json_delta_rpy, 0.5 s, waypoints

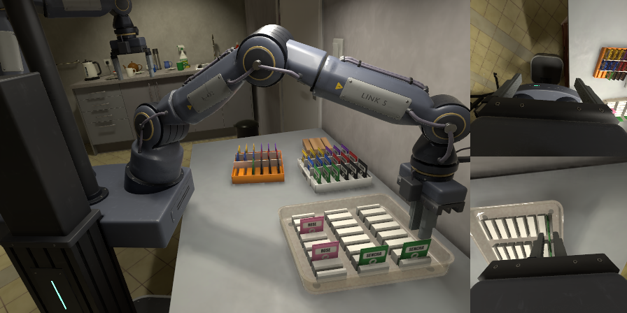R -119 -766 104, 0 0 -100, -98 -22 0, 18. L 377 -1 381, 0 0 -100, 0 -100 0, 110. Base. Camera -605 -508 500, 89 17 -41, 13 -99 -11

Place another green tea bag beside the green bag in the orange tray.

{"right": {"position": {"x": 1.3, "y": 0.7, "z": -37.6}, "rotation": {"roll": -0.3, "pitch": -0.3, "yaw": -0.1}, "grip": 0.13}, "left": {"position": {"x": -0.1, "y": -0.5, "z": 0.0}}}
